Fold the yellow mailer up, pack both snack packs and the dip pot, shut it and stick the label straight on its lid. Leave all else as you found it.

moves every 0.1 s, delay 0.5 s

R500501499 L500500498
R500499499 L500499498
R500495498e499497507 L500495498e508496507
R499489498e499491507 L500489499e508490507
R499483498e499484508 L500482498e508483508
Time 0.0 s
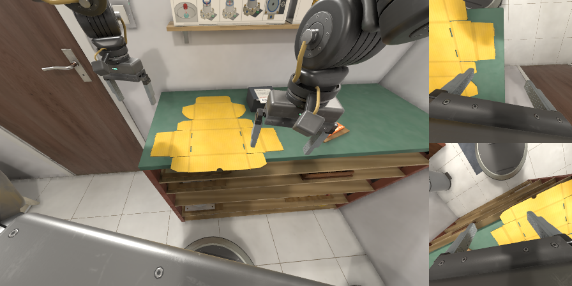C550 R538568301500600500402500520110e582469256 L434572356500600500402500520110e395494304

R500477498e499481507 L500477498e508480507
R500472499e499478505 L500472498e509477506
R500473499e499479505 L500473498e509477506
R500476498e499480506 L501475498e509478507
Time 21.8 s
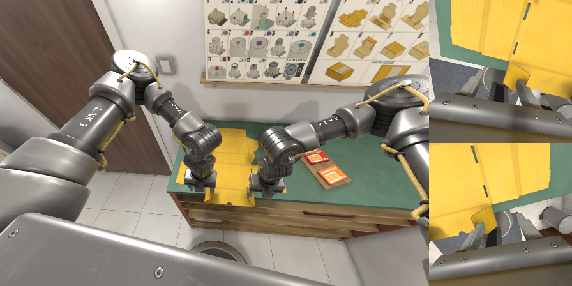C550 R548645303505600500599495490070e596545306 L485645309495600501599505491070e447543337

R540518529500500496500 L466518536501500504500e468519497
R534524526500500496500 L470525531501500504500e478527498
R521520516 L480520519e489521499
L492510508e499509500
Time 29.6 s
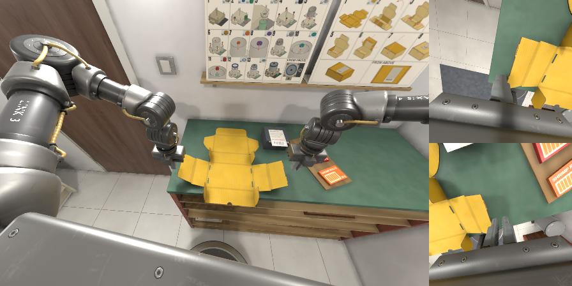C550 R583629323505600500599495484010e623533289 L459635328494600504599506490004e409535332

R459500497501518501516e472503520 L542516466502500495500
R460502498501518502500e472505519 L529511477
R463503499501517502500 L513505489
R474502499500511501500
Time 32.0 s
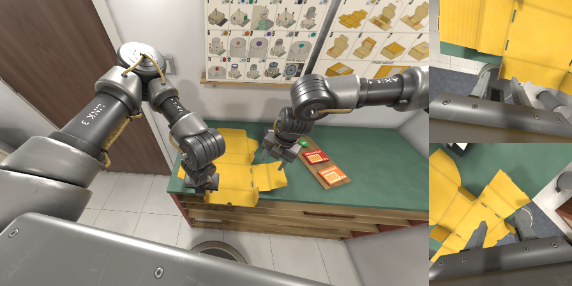C550 R556622324500600500576500435060e607528298 L490640306501599513600500490045e456540335

hold
L499500497500500500460
L499500498500500500460
L500500498500500500460
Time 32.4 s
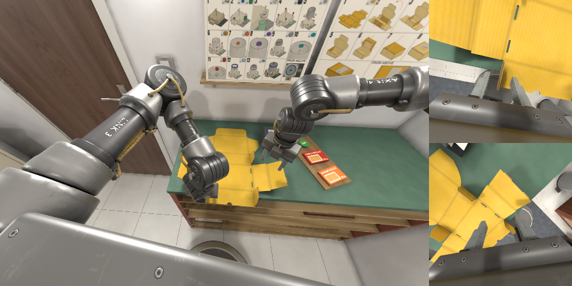C550 R556622324500600500576500435060e606528298 L490653306503597524600500491045e466551333

L500500498500500500463
hold
hold
R499501499501502500507 L500500498499500500500
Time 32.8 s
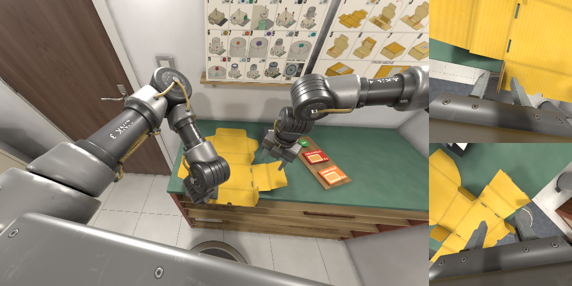C550 R556621324500600500576500435060e607528298 L490654306503597525600500491044e469552332

R496503501501508500500 L499499499493500501500
R493505502502515501513 L499497500487500502500
R490506504503519501500 L499495501482499502500
R489506504503520501507 L500495502481499501500
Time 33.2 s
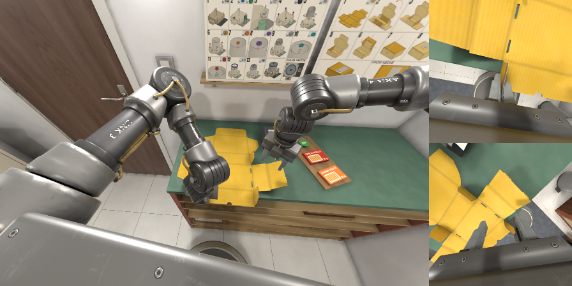C550 R556621324500600500576500435060e606528298 L490653306503597525600500491003e469552332

R490507503503520501500 L500495503480499501500
R492507502503520501506 L500495503480500501500
R493506502503520501500 L501495503480500502500
R493506502503520501506 L501496503480500502500
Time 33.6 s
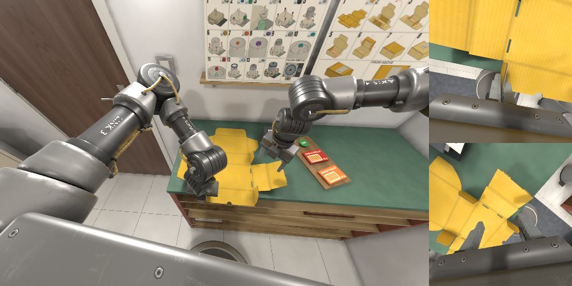C550 R554623325499600502567502425073e606529299 L490652307501599515600501490002e461551334

R492506501503520501500e494507505 L501497504481500502500
R493507500503520501507e492506505 L500498504481499502500
R493507499503520501500 L500498504481499502500
R493507498503520501506 L500498504480500502500
